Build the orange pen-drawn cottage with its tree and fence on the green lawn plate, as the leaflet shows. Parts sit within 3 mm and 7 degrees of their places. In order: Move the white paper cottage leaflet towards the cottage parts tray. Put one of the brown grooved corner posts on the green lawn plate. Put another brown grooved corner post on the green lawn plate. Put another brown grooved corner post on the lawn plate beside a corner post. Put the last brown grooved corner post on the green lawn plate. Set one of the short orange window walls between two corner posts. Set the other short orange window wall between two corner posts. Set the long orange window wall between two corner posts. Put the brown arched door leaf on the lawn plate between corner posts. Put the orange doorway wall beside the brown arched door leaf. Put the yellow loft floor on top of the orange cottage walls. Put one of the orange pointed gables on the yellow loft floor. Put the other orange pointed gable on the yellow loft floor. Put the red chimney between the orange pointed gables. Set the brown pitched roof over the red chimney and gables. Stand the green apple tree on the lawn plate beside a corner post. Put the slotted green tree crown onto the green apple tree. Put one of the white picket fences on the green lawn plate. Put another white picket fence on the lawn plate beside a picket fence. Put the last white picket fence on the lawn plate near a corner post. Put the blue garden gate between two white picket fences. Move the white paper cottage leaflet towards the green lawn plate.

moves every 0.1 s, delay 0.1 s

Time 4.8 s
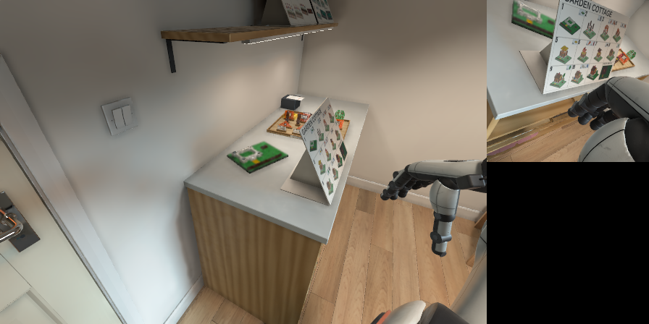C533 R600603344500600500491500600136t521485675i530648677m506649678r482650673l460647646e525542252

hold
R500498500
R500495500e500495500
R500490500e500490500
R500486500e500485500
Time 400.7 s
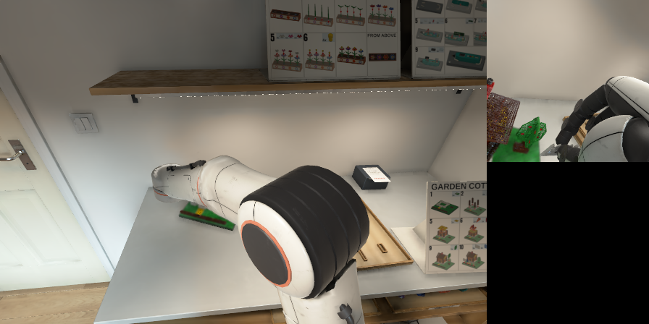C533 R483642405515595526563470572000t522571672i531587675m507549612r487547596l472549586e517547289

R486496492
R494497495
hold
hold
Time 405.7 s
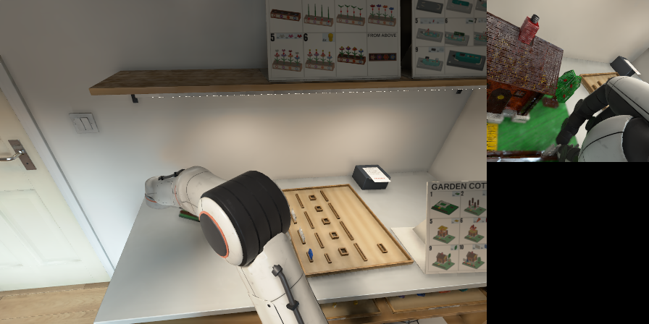C533 R476668404513599508576485563000t522571672i531587675m507549612r487547596l472549586e504559304

R502502499
R501502499
hold
R501499499
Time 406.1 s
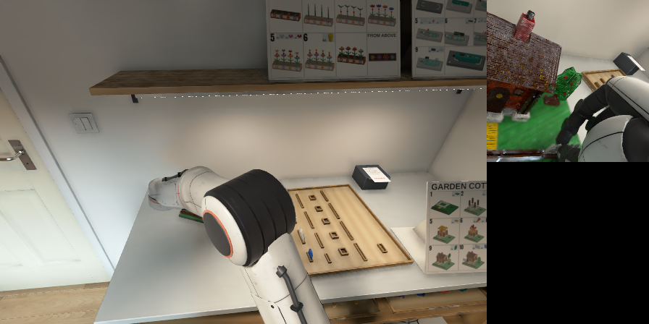C533 R476669404511599509577486563000t522571672i531587675m507549612r487547596l472549586e505559304

hold
hold
hold
hold
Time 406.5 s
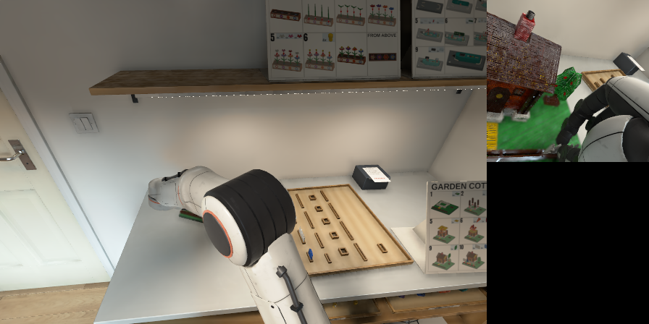C533 R476669404511599509577486563000t522571672i531587675m507549612r487547596l472549586e505559304

hold
Rt500495502i500507499m501500493
Rt500493503i499507499
Rt499491503i498507499
Rt499496501i498507499m501501494
Rt500501499i500513502
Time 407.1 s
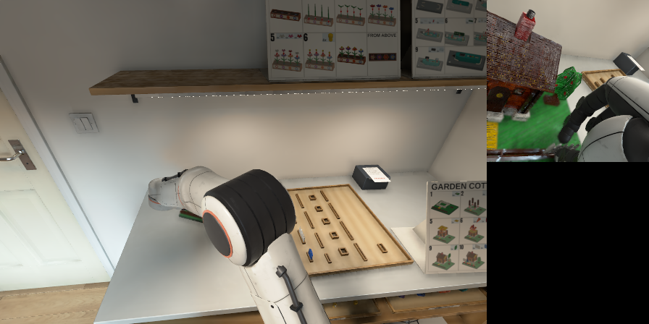C533 R476669404511599509577486563000t523563675i530594674m508550607r487547596l472549586e505559304

Rt501504498
Ri500505502
Ri500502502
Rt500501500
Ri500502501
hold
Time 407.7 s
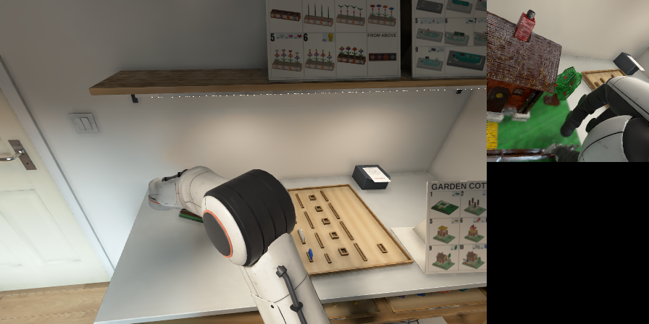C533 R476669404511599509577486563000t523566673i530607678m508551603r487547596l472549586e505559304

hold
R501495500
R501490500
R503483499
R507481499500501500500
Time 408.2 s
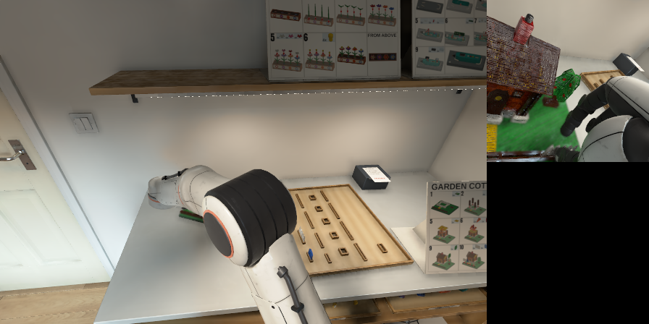C533 R476666404511599509577486563000t523566673i530608678m508551603r487547596l472549586e506558303

R516485501500504500500
R526491503500507499500
R536496504501511498500
R543499505502515498500
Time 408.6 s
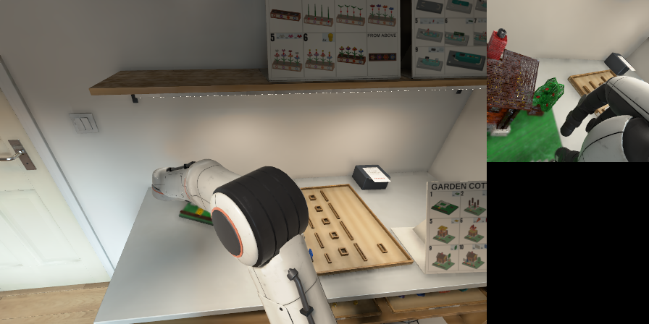C533 R485661405513599508581485556000t523566673i530608678m508551603r487547596l472549586e509556303

R545501505502517498500
R546501505501518497500
R544501505501519496500
R542501505502519496500
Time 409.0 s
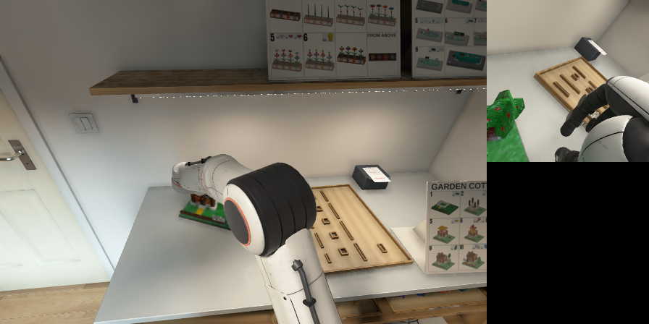C533 R502661407516598507591482537000t523566673i530608678m508551603r487547596l472549586e512557307

R542501505502518497500
R542501505501518497500
R542501505501518497500
R544502505502518497500
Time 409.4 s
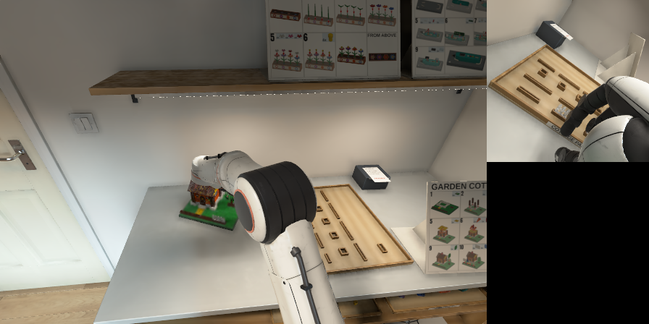C533 R523662410522597503597477506000t523566673i530608678m508551603r487547596l472549586e516563316

R545502505502517497500
R545501505501516497500
R538501504501513497500
R531500503501509498500
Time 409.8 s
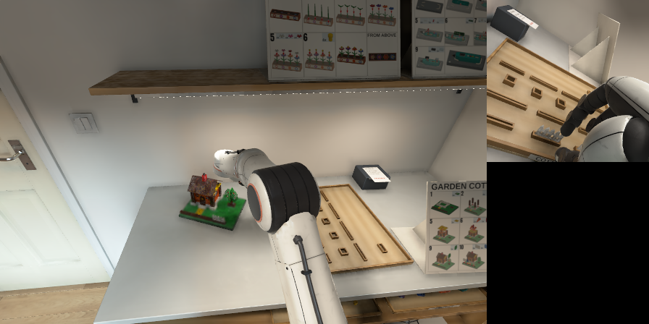C533 R542662412526597499595474481000t523566673i530608678m508551603r487547596l472549586e521568324

R521500502500505498500
R513500501500503499500
R506500500
hold
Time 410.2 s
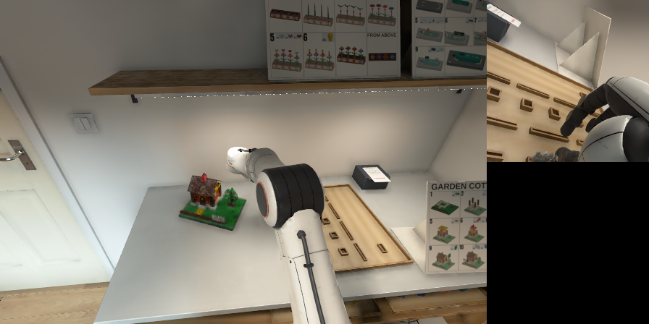C533 R549663413527596497593473474000t523566673i530608678m508551603r487547596l472549586e523569326

hold
hold
hold
R500503500
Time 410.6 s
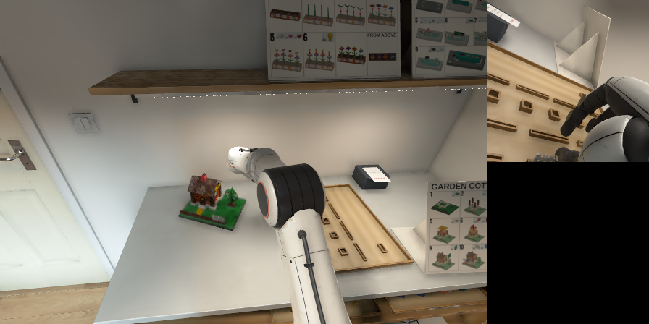C533 R550663413528596498593473474000t523566673i530608678m508551603r487547596l472549586e523569326

R501507500
R501513500500499500500
R501517500
R500515500
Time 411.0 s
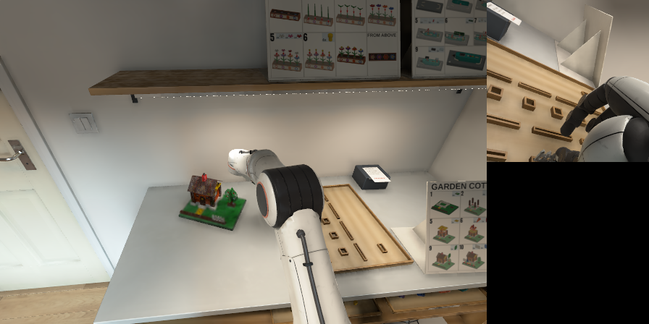C533 R550667413528596498593472475000t523566673i530608678m508551603r487547596l472549586e523571327

R500509499
hold
hold
R501499499
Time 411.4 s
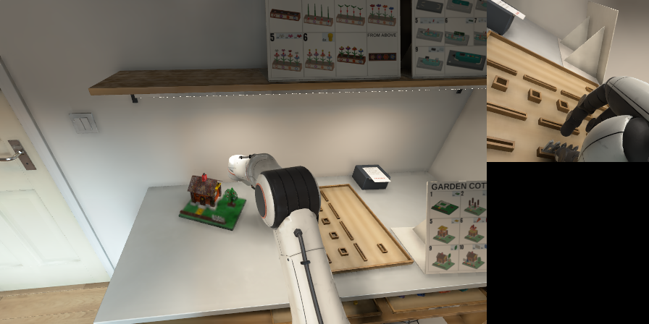C533 R550671413528596498593472475000t523566673i530608678m508551603r487547596l472549586e523572328

hold
Rt501506497i500492501
Ri502493501
Ri502487498
Ri501486497
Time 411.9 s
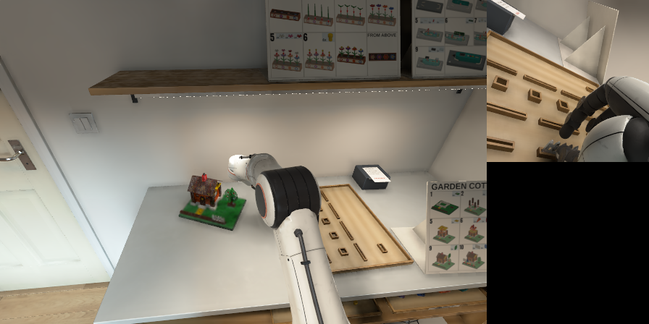C533 R550671413528596498593473475000t524570671i530602679m508551602r487547596l472549586e523572328

Ri499487497
Ri499489498
Rt501503499i499489497
Rt501505498i499489497
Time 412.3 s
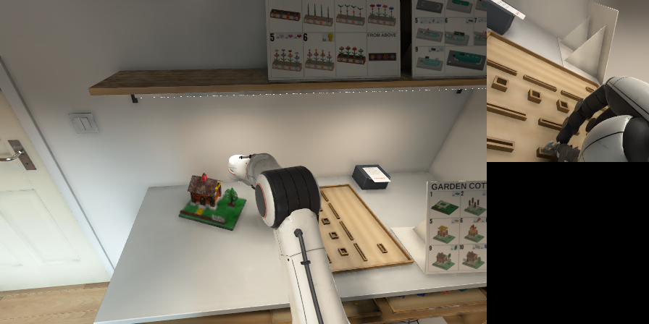C533 R550671413528596498593473475000t524570671i531588676m508551602r487547596l472549586e523572328

Rt502508497
Rt503510496
Rt503512496
Rt503512496
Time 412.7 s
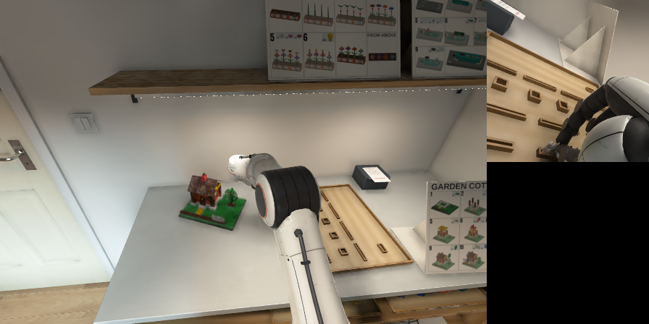C533 R550671413528596498593473475000t524570671i531587676m508551602r487547596l472549586e523572328

hold
hold
R500496499
R500491499
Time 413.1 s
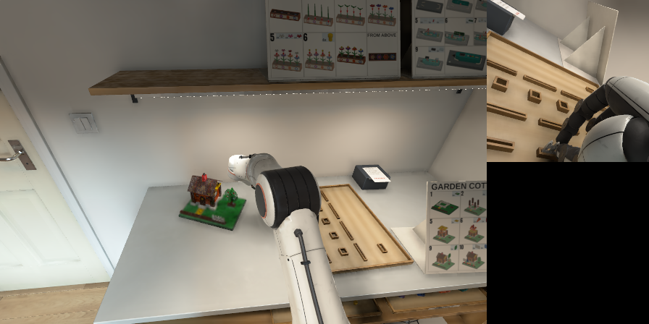C533 R550671413528596498593472475000t524571672i531588676m508552602r487547596l472549586e523572328

R499481499501499500500
R496474499501497500500
R487471498500493500500
R476474497499490500500
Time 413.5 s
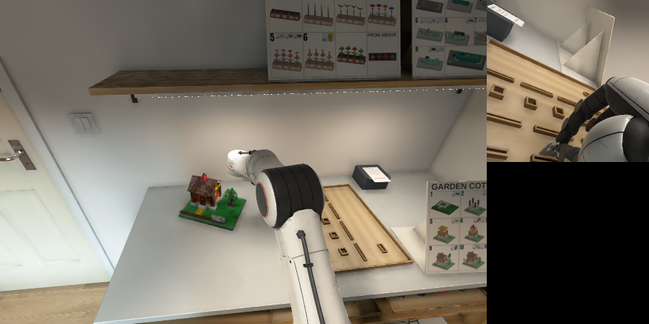C533 R549664413528596499593473477000t524571672i531588676m508552602r487547596l472549586e523569325

R464478496500487499500
R455482495500484499500
R452486494500483500500
R454489495500483500500
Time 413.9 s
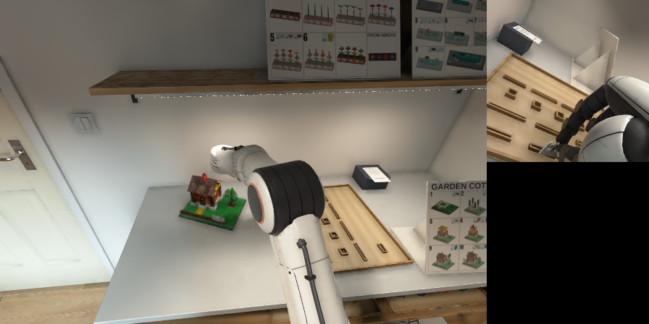C533 R534654412528596504596472496000t524571672i531588676m508552603r487547596l472549586e518562317

R455491495500482501500
R457491495500482501500
R458490495500482501500
R458490495500482501500
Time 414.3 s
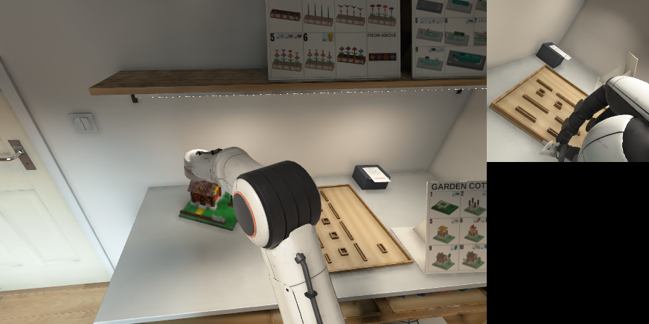C533 R514650411527596511593472522000t524571672i531588676m508552603r487547596l472549586e514558308

R458491495500482501500
R458491496501482501500
R456491496501481501500
R455489495500482501500
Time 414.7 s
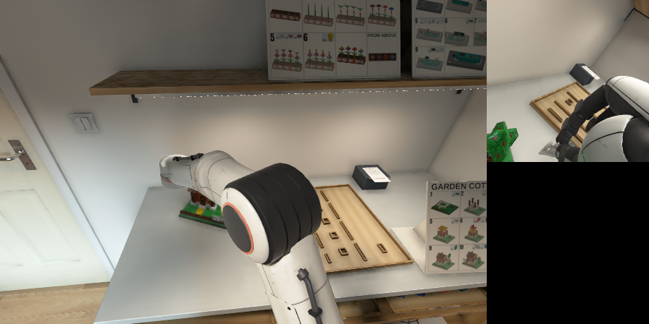C533 R492646409522596519582471549000t524571672i531588676m508552602r487547596l472549586e511554299

R454489495500483501500
R456490496500485501500
R464491496500489501500
R471493497500491501500
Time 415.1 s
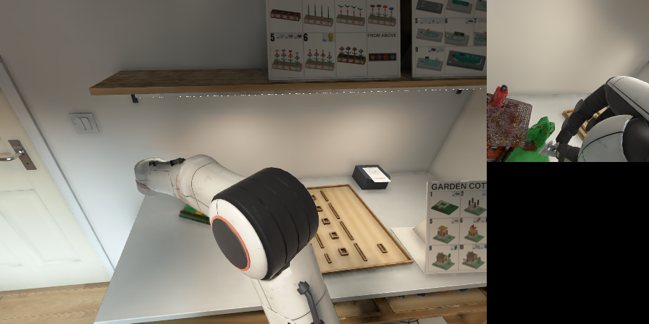C533 R472642408517596523568471568000t524571672i531588676m508552602r487547596l472549586e508553296

R482495498500494501500
R490497499
R496497499
R499498499501499501500
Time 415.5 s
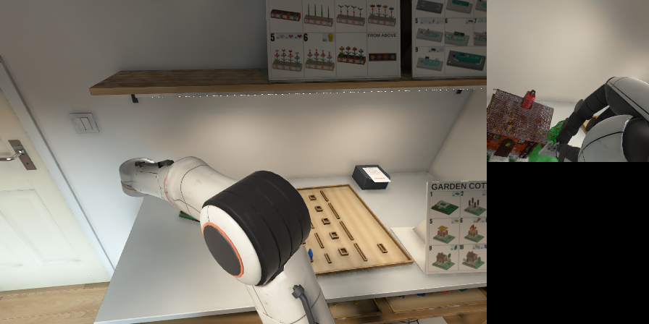C533 R465640408516596524563472572000t524571672i531588676m508552602r487547596l472549586e506554295

hold
R502499499500500501500
hold
hold
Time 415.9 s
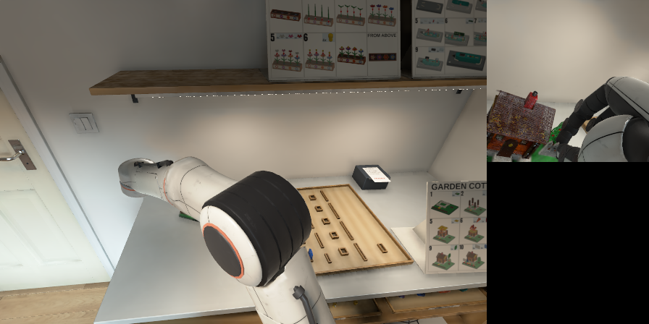C533 R464640407514596525563472572000t524571672i531588676m508552602r487547596l472549586e507553295

R500502499499500499500
R500507499498500498500
R499513499496500496500
R498518499494500494500
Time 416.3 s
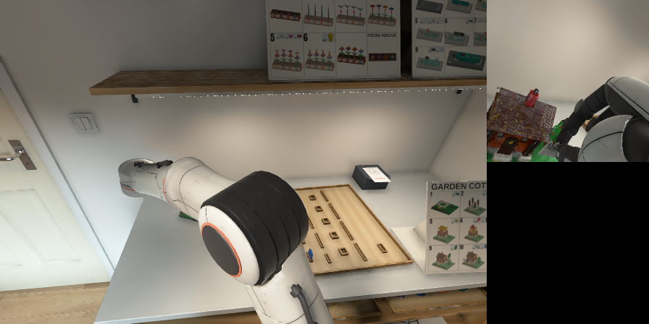C533 R464642407516596523563472573000t524571672i531588676m508552602r487547596l472549586e506554296

R498527499494500494500
R499535499495500496500
R501535499497500498500
R501528499
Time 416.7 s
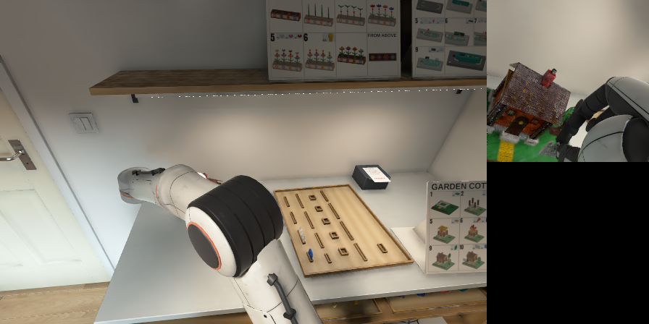C533 R463656407524596514560474575000t524571672i531588676m508552603r487547596l472549586e499561303

R501519499
R501511499
R501504499
hold
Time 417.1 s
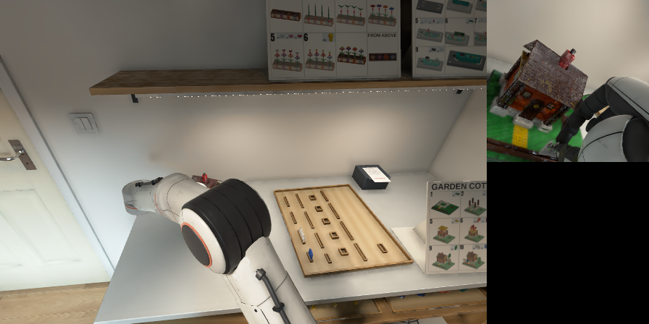C533 R463664407524596514560474575000t524571672i531588676m508552602r487547596l472549586e497563304

hold
hold
R501500500501500500500
R501502501501499499500
R501502501
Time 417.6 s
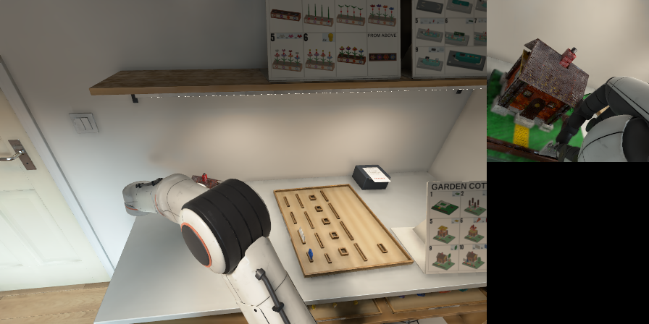C533 R463664407524596515560473575000t524571672i531588676m508552602r487547596l472549586e497564304

R501501500
R501500500
R501500500
R502500501
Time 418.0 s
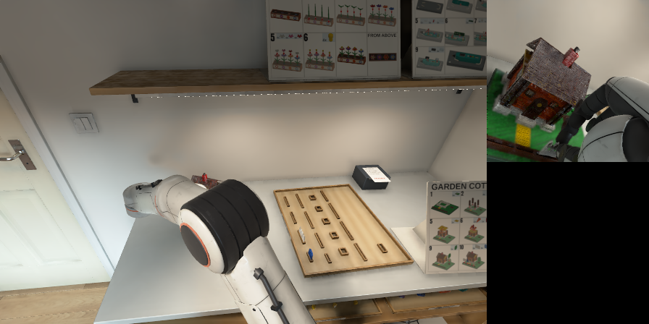C533 R463665407525596515559473576000t524571672i531588676m508552602r487547596l472549586e497564305

R502501500
R501501500
R501500500
R501500500
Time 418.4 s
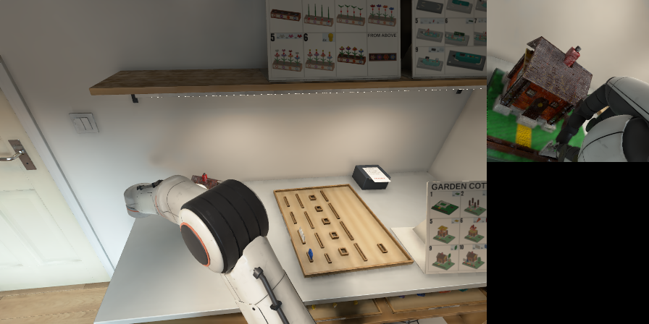C533 R464666408525596515559473576000t524571672i531588676m508552602r487547596l472549586e497564305

R500500500501500501500
R499500499
R499499499501500502500
R501500499501500503500
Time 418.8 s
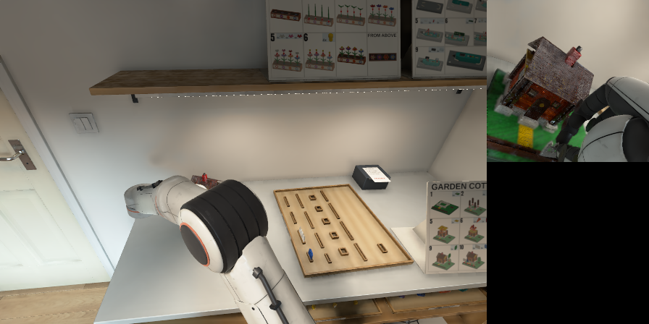C533 R463666408524596516560473576000t524571672i531588676m508552602r487547596l472549586e497564305

R503500498501500505500
R504501498501500505500
R503500498502500505500
R503502498502500506500
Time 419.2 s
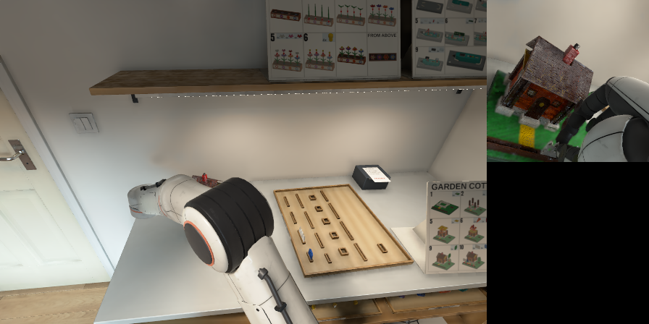C533 R463667408518597517561475575000t524571672i531588676m508552602r487547596l472549586e499562304

R504503498502500505500
R503503498501500503500
R502503499
hold
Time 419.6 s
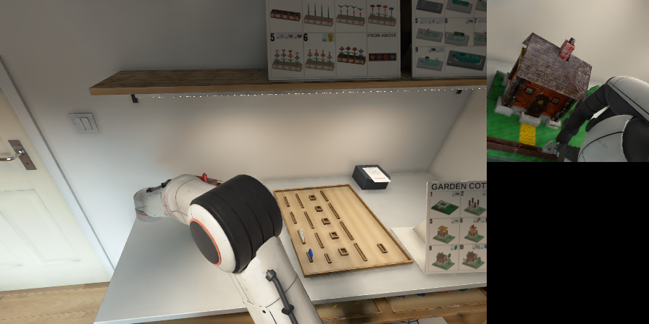C533 R464669407512597519563477575000t524571672i531588676m508552602r487547596l472549586e501560303

hold
R501499499
hold
hold
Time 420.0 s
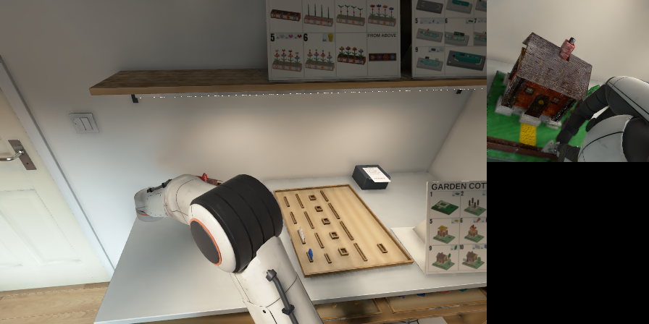C533 R464669407512597519563478575000t524571672i531588676m508552602r487547596l472549586e501560303

hold
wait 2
Rt499493501i500507499
Rt498489502i499507499
Rt497485502i498507499
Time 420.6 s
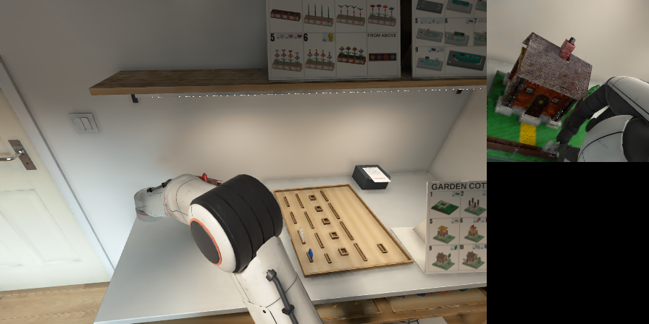C533 R464669407512597519563478575000t524569672i531591675m508551602r487547596l472549586e501560303

Rt499495501i499509500
Rt500504500i500513502
Rt501508499
Rt501506499i500505502
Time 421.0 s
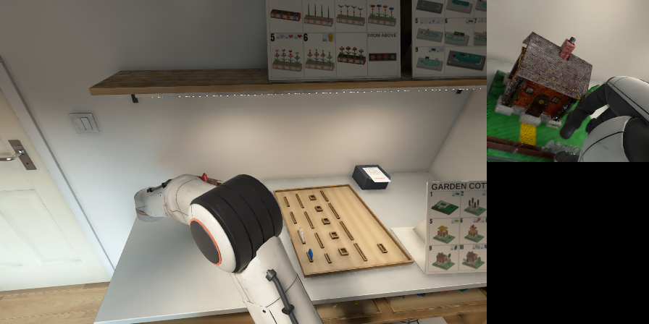C533 R464669407512597519563478575000t523562674i530605676m508551602r487547596l472549586e501560303

Ri500501501
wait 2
R501495499
R501490499
R503483499500501500500
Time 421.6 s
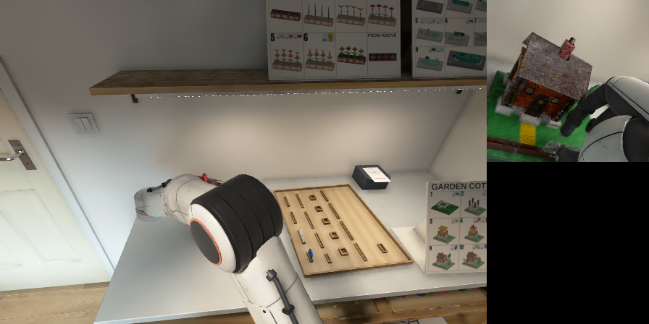C533 R464668407512597519563478575000t523566673i530608678m508551602r487547596l472549586e501560303

R506480498500502500500
R514484497500506500500
R521491495501510500500
R526495495501514499500
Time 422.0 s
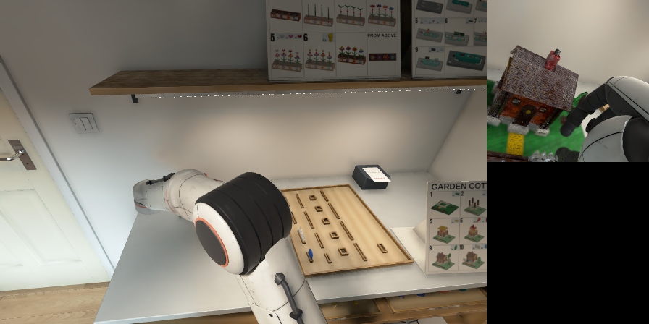C533 R468661407513597519567477570000t523566673i530608678m508551602r487547596l472549586e504557301

R529498494500517499500
R529500494500518499500
R528500494500518499500
R527501494500518498500
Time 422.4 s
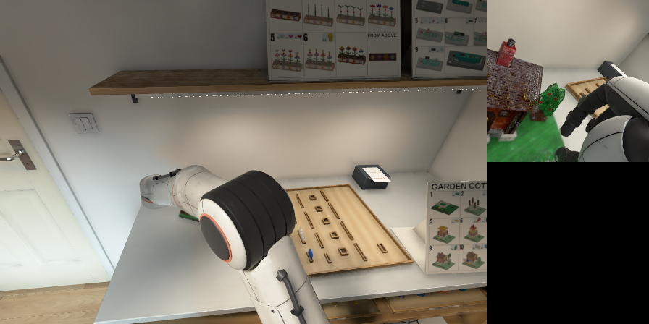C533 R480660404518597516583476551000t523566673i530608678m508551602r487547596l472549586e504559303

R525501495500519498500
R526501495500519499500
R526500495500519499500
R526501495500519498500
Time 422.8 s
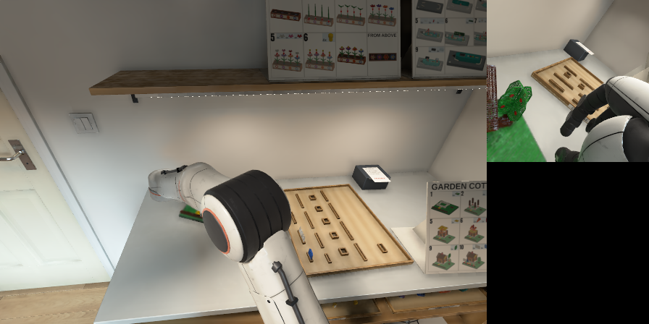C533 R490661402522597511592475530000t523566673i530608678m508551602r487547596l472549586e504561307

R525501495500518498500
R528501495500518499500
R529500495501518499500
R531500494500518499500
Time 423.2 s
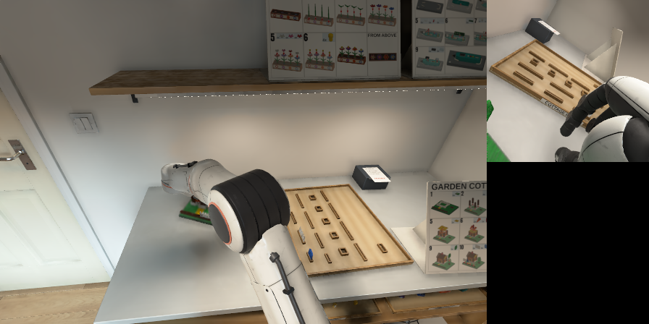C533 R503661399526596505597474499000t523566673i530608678m508551602r487547596l472549586e506565314

R534501494500518499500
R541501493500515499500
R546501491500510499500
R549500489
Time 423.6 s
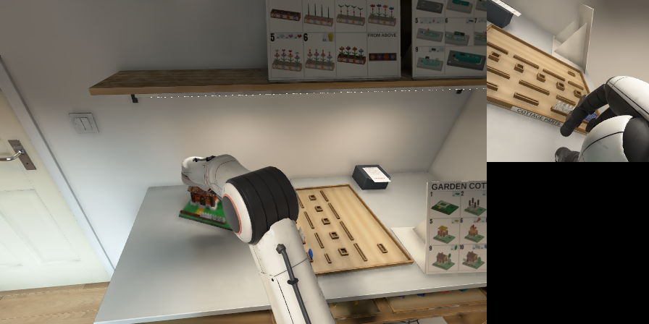C533 R519662396527596499593473476000t523566673i530608678m508551602r487547596l472549586e513564316

R551500488
R549500489
R547500490
R540500492
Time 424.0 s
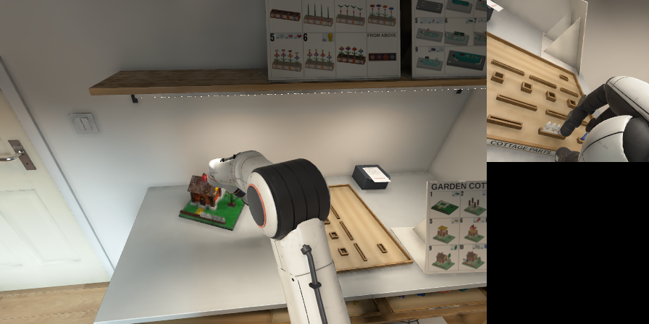C533 R540662392527596498593473474000t523566673i530608678m508551602r487547596l472549586e522557312

R531499493
R521499495
R513499497
R505500498
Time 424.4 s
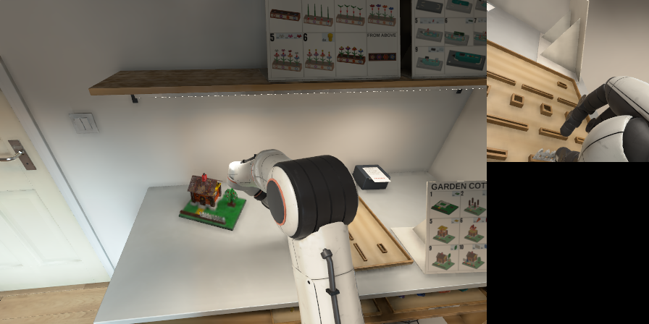C533 R552662390527596498593473474000t523566673i530608678m508551602r487547596l472549586e526555310

hold
hold
hold
R501503500
